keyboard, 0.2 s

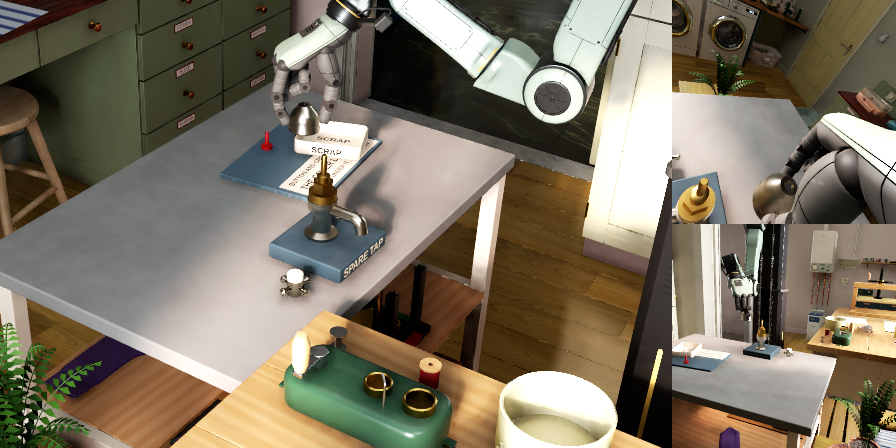R -16 820 1672, 3 99 -11, -98 1 -19, 28, tips 19 23 148, 20 86 150, 8 54 75, -13 52 67. Base. Camera 1029, 2 52 85, 100 -5 0

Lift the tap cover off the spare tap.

> a10 f36 w22 q1 x15
